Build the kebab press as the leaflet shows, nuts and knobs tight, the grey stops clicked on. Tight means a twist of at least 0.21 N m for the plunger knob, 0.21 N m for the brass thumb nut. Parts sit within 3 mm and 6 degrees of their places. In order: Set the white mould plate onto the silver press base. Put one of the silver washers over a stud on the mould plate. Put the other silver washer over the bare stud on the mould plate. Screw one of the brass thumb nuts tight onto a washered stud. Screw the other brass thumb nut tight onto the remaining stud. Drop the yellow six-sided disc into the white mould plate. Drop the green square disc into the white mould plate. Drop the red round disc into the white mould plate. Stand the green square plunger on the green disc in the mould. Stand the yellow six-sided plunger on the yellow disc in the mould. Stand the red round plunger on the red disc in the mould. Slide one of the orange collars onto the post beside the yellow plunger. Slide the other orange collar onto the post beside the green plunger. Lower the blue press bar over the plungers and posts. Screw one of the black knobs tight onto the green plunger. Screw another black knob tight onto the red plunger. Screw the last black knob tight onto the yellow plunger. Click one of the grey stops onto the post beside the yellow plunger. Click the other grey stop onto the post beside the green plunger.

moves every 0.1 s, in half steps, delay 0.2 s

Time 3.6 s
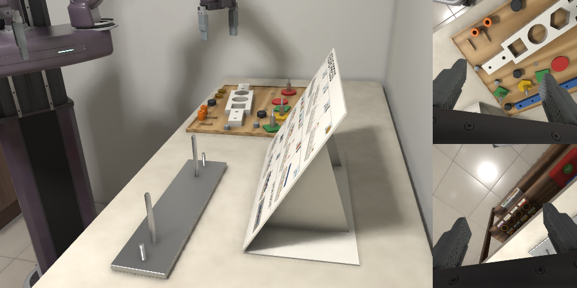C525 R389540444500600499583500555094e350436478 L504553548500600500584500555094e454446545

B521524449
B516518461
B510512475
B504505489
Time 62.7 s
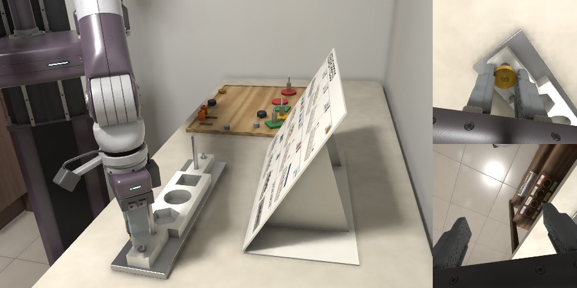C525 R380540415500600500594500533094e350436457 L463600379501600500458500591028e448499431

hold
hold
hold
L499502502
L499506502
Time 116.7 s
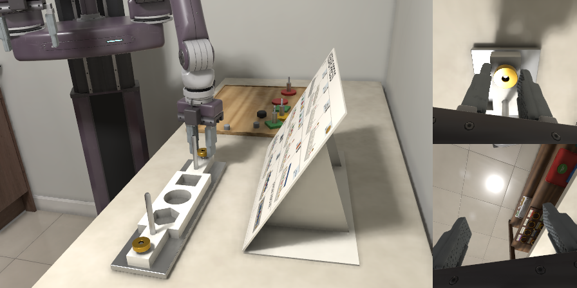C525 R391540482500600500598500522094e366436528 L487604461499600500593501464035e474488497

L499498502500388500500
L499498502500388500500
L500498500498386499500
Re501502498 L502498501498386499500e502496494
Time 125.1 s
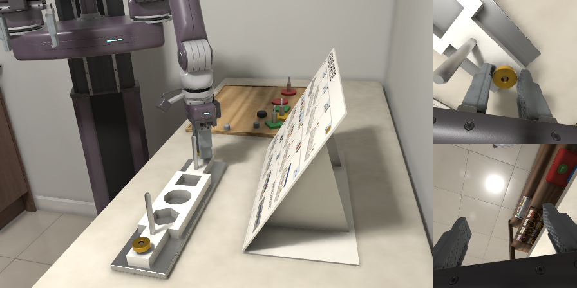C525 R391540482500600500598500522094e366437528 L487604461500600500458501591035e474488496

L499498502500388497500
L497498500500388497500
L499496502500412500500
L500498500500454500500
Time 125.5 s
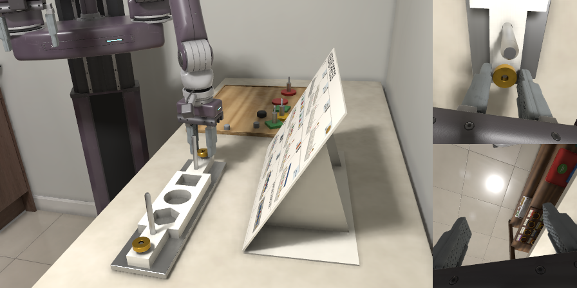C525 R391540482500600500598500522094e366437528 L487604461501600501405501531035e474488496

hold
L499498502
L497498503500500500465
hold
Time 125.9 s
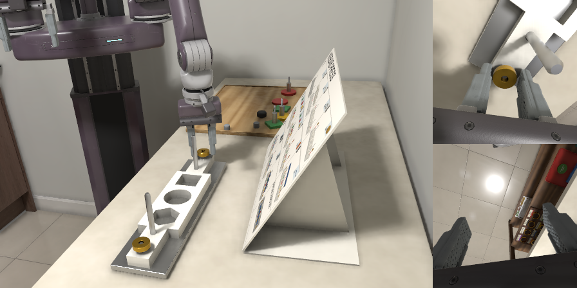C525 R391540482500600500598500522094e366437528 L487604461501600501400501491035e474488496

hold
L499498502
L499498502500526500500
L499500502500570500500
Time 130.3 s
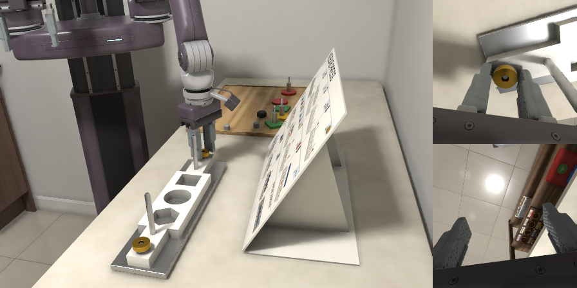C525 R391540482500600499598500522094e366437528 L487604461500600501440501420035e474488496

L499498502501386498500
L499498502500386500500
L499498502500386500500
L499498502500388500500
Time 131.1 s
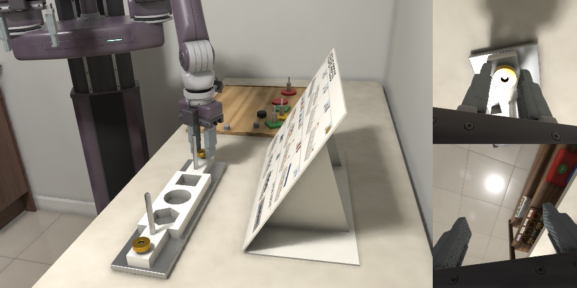C525 R391540482500600500598500522094e366437528 L487604461499600500584501446035e475488496

L499498502498388499500
L499498502500388500500
L499498502500386500500
L499498502500386500500
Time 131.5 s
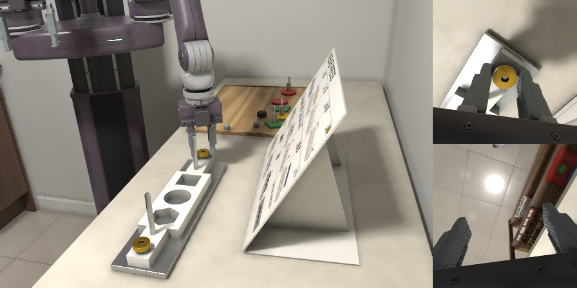C525 R391540482500600500598500522094e366437528 L487605461500600499597501525035e474488497

L499498502500386500500
L499498502500388500500
L499496502500388500500
L499496502500388500500
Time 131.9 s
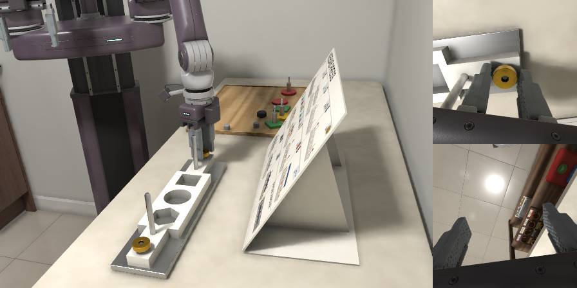C525 R391540482500600500598500522094e366437528 L487605461500600499547501588035e474488497

L499498502500386500500
L500500503501386498500
L500498503501388498500
L499498502498388499500
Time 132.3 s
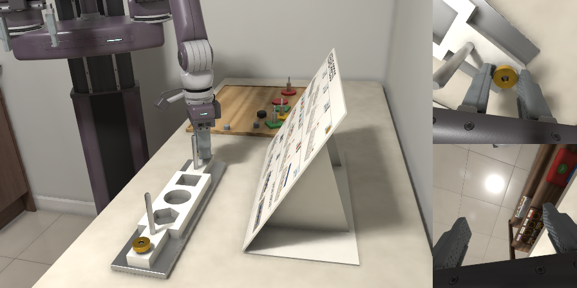C525 R391540482500600500598500522094e366437528 L487604461500600499467501595035e474488497

L499498502498386499500
L499498502500386500500
L499498502500388500500
L499498502500412500500
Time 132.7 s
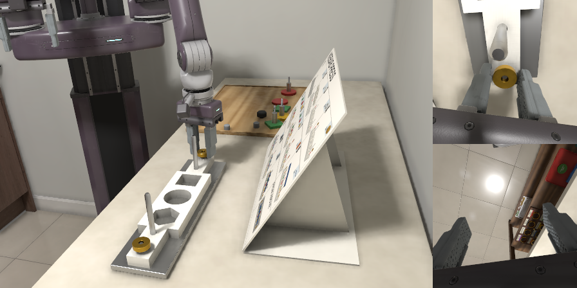C525 R391540482500600500598500522094e366437528 L487604461501600500409501540035e474488497

L499498502500454500500
hold
hold
L499496502500502497465
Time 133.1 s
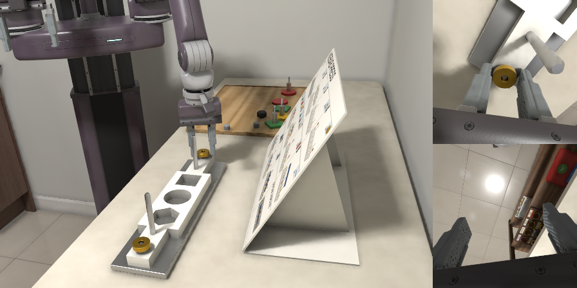C525 R391540482500600500598500522094e366437528 L487604461500600500400500491035e474488497

hold
L499498502500500500500
hold
L499498502500524500500
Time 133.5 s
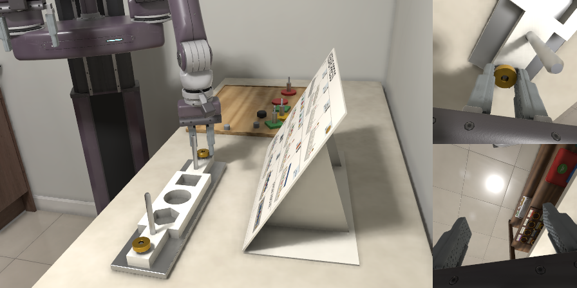C525 R391540482500600500598500522094e366437528 L487604461501600500400501491028e474488497

L499500502500568500500
L499500502499602502500
L499500502499612502500
L499500502500612500500
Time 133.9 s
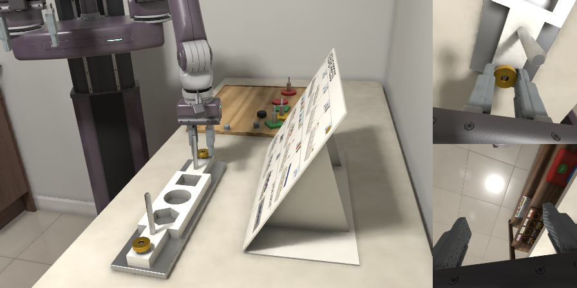C525 R391540482500600499598500522094e366437528 L487604461501600500403501523028e474488497

L499500502500614500500
L499500502502614501500
L499500502502612501500
L499500502500612500500
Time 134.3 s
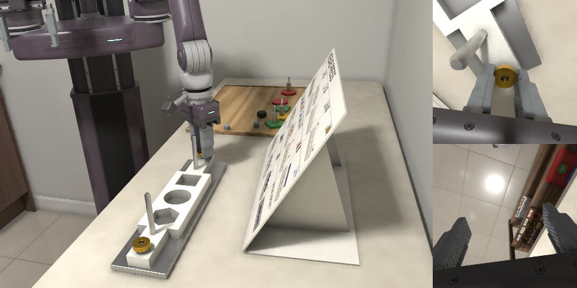C525 R391540482500600500598500522094e366437528 L487604461501600499451501587028e474488497

L499500502500614500500
L499500502500614500500
L499500502502614501500
L499500502502612501500
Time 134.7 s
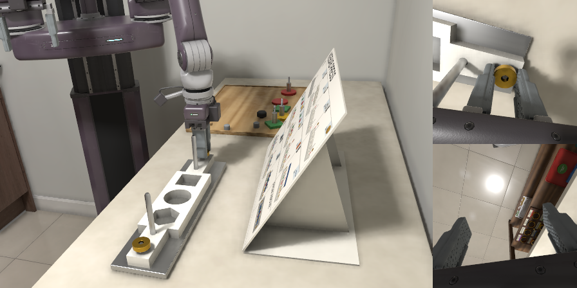C525 R391540482500600500598500522094e366437528 L487604461501600499530501595028e474488497

L499500502500612500500
L499500502500614500500
L499500502499614502500
L499500502499614502500
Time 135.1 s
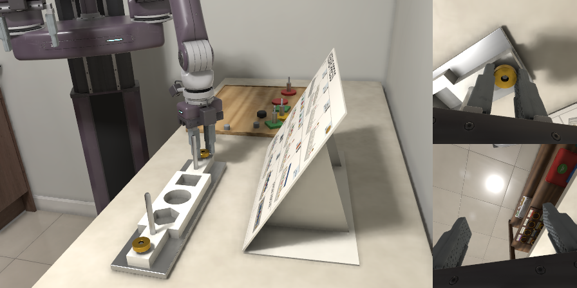C525 R391540482500600500598500522094e366437528 L487605461500600500590500543028e474488497

L499500502500614500500
L499500502500614500500
L499500502500612500500
L499500502502612501500
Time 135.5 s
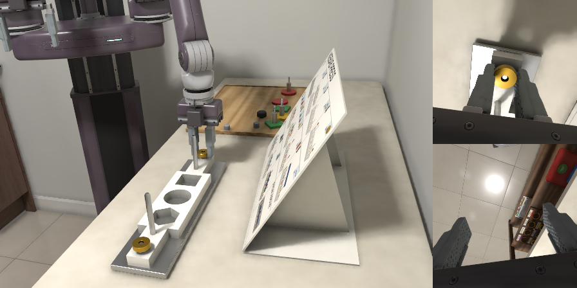C525 R391540482500600499598500522094e366437528 L487605461500600500593500463028e474489497

Re501502498 L499500502502614501500e504500493
L499500502499614502500
L499500502499614502500
L499500502500612500500
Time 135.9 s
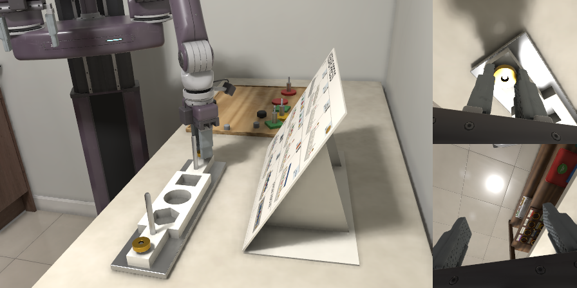C525 R391540482500600500598500522094e366437528 L487605461500600501536501407028e474489496

L499500502500614500500
L499500502500614500500
L499500502500614500500
L499500502500588500500
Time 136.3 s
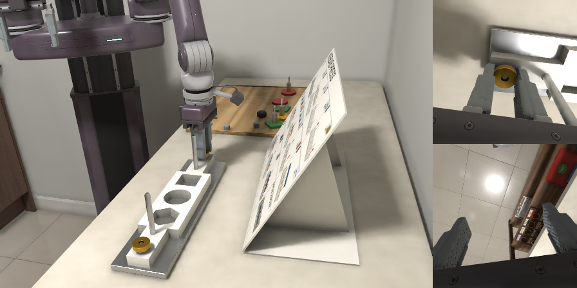C525 R391540482500600499598500522094e366437528 L487605461500600501456501410028e474488496

L499500502500544500500
hold
L499500502500502500500
hold
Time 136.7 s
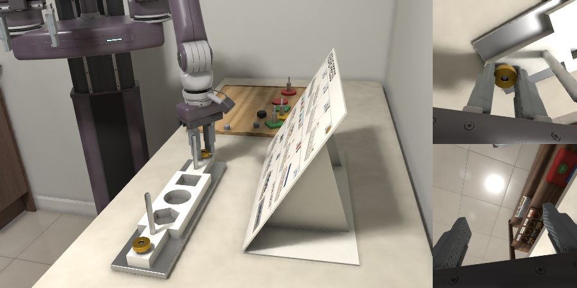C525 R391540482500600500598500522094e366437528 L487605461501600500418501442028e474488496

hold
L499500502500498500510
L499500502500498500507
hold
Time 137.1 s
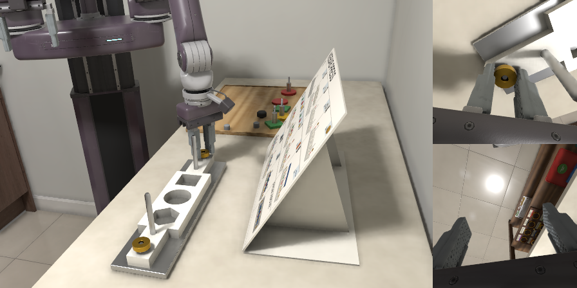C525 R391540482500600500598500522094e366437528 L487605461501600500418501443031e474488496

hold
L500496503500476500500
L500498503500432500500
L499498502500400500500
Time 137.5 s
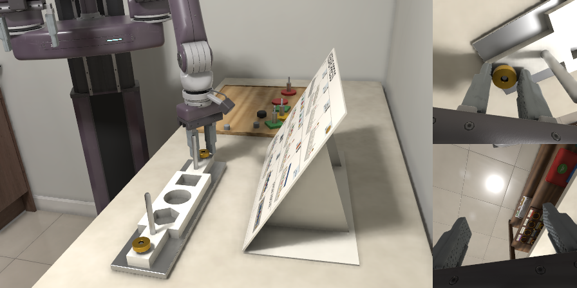C525 R391540482500600500598500522094e366437529 L487605461501600501419501441035e474489496

L499498502500388500500
L499498502500386500500
L499498502501386498500
L499498502501388498500
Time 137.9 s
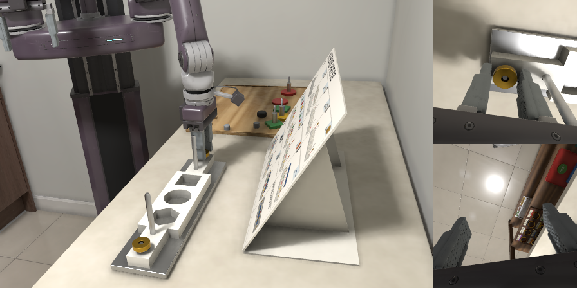C525 R391540482500600500598500522094e366437529 L487605461500600501477500403035e474489496

L499498502500388500500
L499498502500386500500
L499498502500386500500
L499498502501388498500
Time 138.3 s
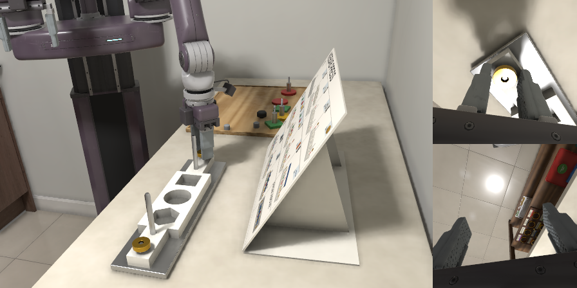C525 R391540482500600500598500522094e366437529 L487605461499600500556501417035e475489496

L499498502501388498500
L499498502500388500500
L499498502498386499500
L499498502498386499500
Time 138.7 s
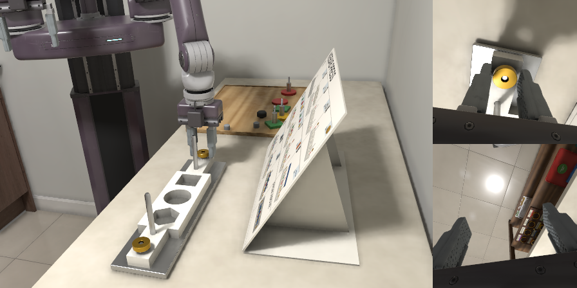C525 R391540482500600500598500522094e366437529 L487605461499600500599501484035e475489496

L499496502500388500500
L499496502500386500500
L499498502500386500500
L499498502500388500500
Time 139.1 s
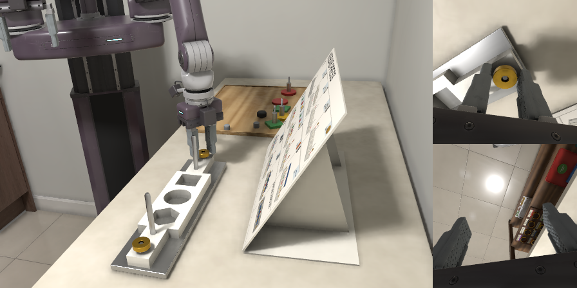C525 R391540482500600500598500522094e366437529 L487605461500600499579501562035e474488497

L499498502500388500500
L499498502500386500500
L500498503500386500500
L500498503500388500500
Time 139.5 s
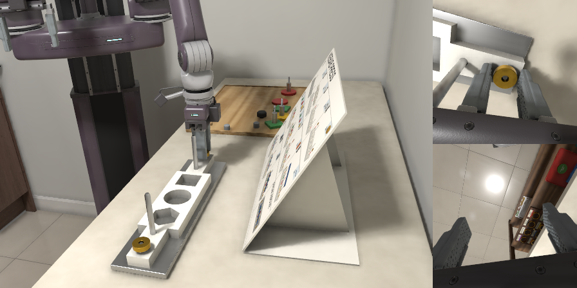C525 R391540482500600500598500522094e366437528 L487605461500600499508501600035e474488497

L499498502501388498500
L499498502501388498500
L500498500498386499500
L500498500498386499500
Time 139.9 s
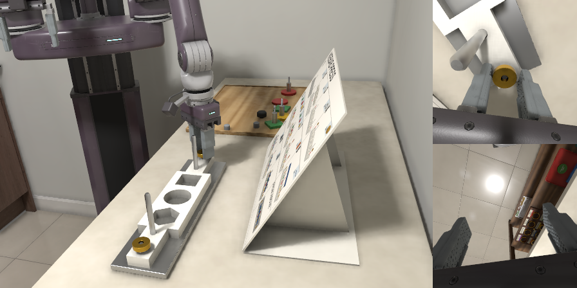C525 R391540482500600500598500522094e366437529 L487605461500600500433500574035e474489497

L499498502500388500500
L497498503500412500500
L500498503501454498500
hold
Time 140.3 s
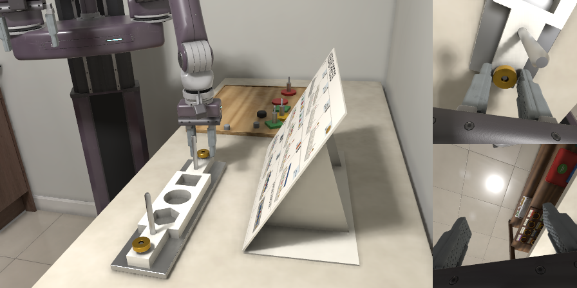C525 R391540482500600500598500522094e366437529 L487605461500600500400500503035e474489497

L499498502
L497498503500502500465
hold
L499498502
